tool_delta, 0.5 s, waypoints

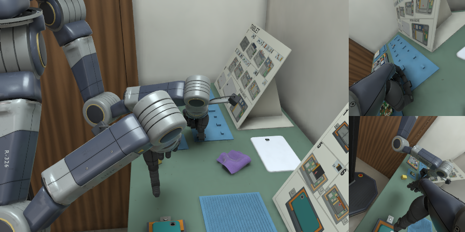R -52 444 628, -1 100 9, -5 -9 100, 96, tips 15 -12 123, 21 106 124, 4 106 125, -13 107 122, -28 104 102. L 68 550 963, 0 100 3, -3 3 -100, 5, tips 18 -32 106, 18 -61 108, 7 -44 68, -10 -40 61, -21 -40 55. Base. Camera 559, -1 44 90, 100 3 0

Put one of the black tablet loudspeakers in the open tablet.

R500500500t500500500i500500500m500500500r500500500 L484480475500501530495t500496498i500504497m500499495r500499496l500498497 B500500500
